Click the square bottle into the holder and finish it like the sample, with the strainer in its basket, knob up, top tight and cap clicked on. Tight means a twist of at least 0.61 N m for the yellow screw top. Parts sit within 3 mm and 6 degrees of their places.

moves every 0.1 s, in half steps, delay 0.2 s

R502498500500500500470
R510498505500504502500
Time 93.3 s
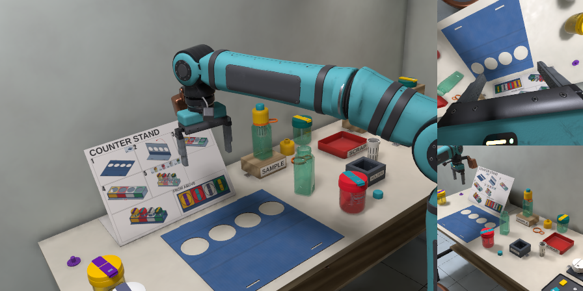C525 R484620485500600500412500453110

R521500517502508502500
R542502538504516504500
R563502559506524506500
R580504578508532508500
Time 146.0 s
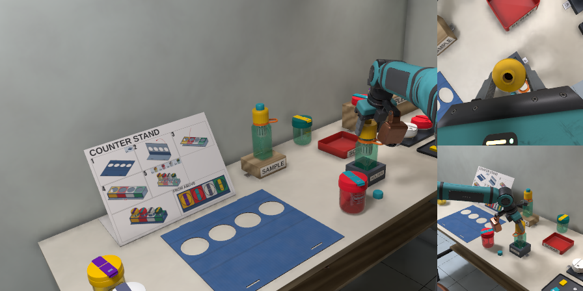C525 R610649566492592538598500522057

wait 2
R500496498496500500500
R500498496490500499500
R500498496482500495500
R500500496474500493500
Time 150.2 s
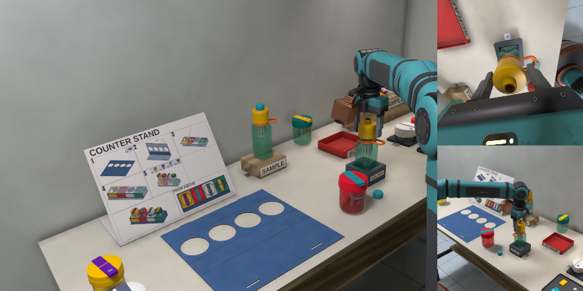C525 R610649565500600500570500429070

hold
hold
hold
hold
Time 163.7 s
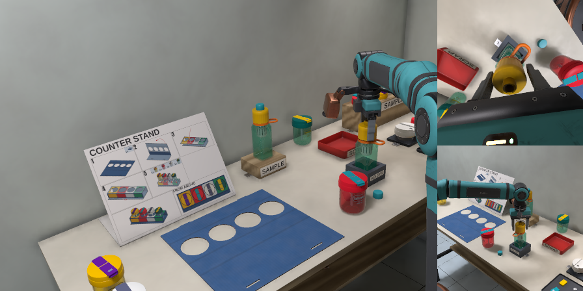C525 R610651565501600500496500400068

hold
hold
R500496496500508500500
R500498496500544500500
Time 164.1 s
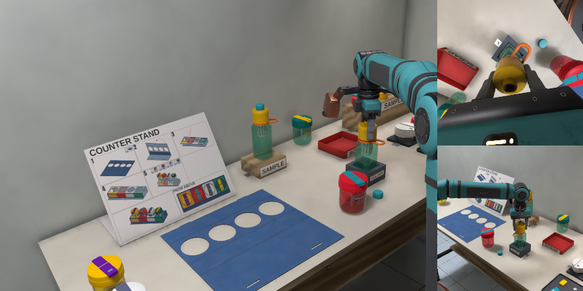C525 R610651566501600500496500400057

R500498496500586500500
R500498496500620500500
R500498496500634500500
R500498496500638500500
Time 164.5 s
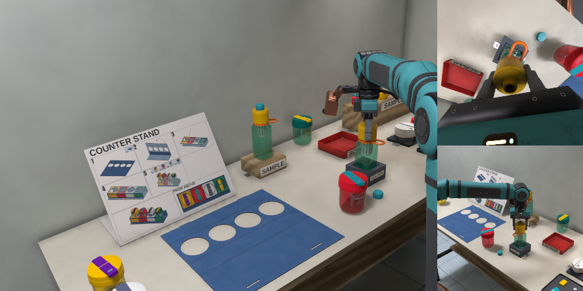C525 R610651566500600499469500405056

R500498496500638500500
R500498494500640500500
R500498494500640500500
R500498494500640500500
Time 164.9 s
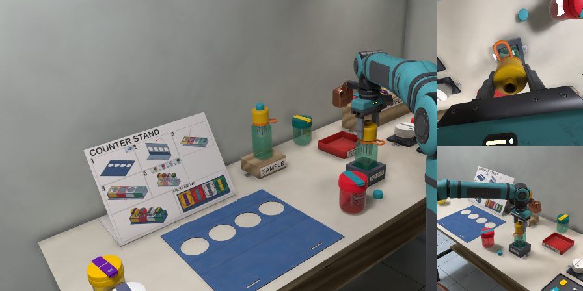C525 R610651566500600499411500454056

R498498494500640500500
R498498494500640500500
R498496494498640500500
R498496494498638500500
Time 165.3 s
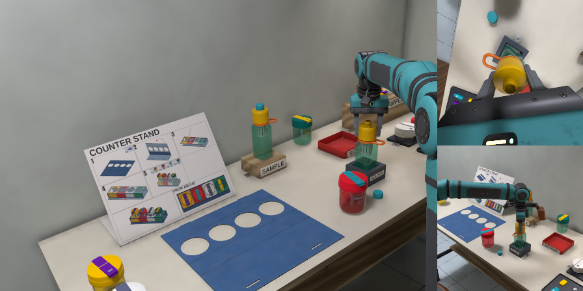C525 R610651566499600500405500530056

R498496494498638500500
R498496496498638500500
R498496496498640500500
R498496496498640500500
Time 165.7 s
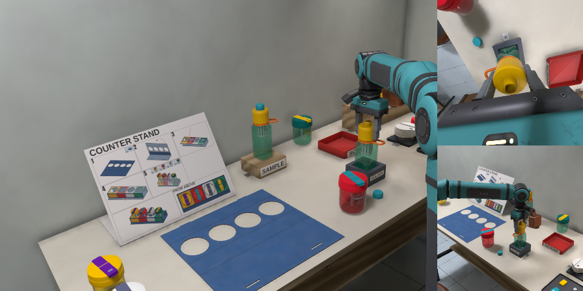C525 R610651566499600500453499588056

R498496496498632500500
R498496496498598500500
hold
R498496496
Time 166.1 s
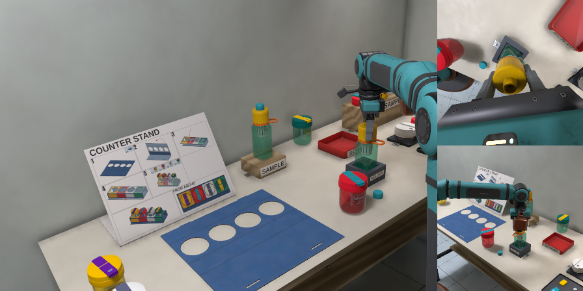C525 R610651566500600501525500597056

R500496496500520500500
hold
hold
hold
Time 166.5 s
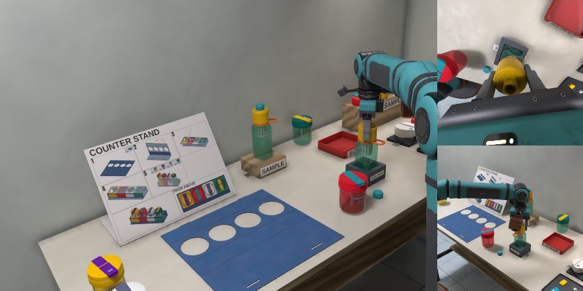C525 R609651566500600500535500594057

R500496494500514500512
hold
R500496496500514500500
R500498498
R500488500500502500500
